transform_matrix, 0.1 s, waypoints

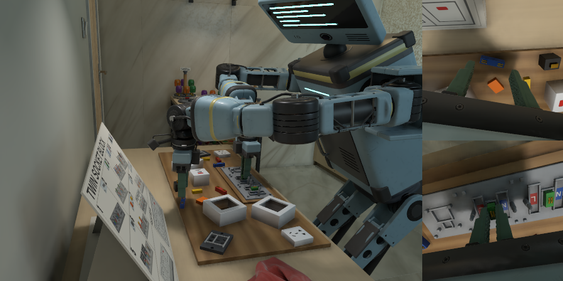R 387 -4 47, 0 0 -100, -10 99 0, 11. L 609 135 66, 0 0 -100, -19 -98 0, 57. Base. Camera 685 1006 460, -17 -95 -28, -99 16 3
right matrix: -0.995 -0.102 0.003 0.387 -0.102 0.995 0.003 -0.004 -0.003 0.002 -1.000 0.047; gripper: 0.011
left matrix: 0.983 -0.185 0.000 0.609 -0.185 -0.983 -0.002 0.135 0.000 0.002 -1.000 0.066; gripper: 0.057
base: 0.000 0.000 0.000

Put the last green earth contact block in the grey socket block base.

right matrix: -0.995 -0.102 0.004 0.387 -0.102 0.995 0.003 -0.005 -0.004 0.002 -1.000 0.045; gripper: 0.007
